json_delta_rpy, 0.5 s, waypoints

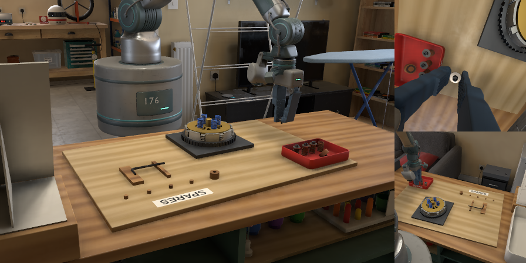R 615 203 104, 1 1 -100, -100 -1 -1, 20. Base. Camera 1462 -563 431, -82 47 -32, 49 87 1

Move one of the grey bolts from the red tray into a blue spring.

{"arm": {"position": {"x": -94.7, "y": -96.3, "z": 28.2}, "rotation": {"roll": -0.6, "pitch": 0.6, "yaw": -0.5}, "grip": 0.19}, "base": {"forward": 0.0, "left": 0.1, "turn_left": 0.0}}
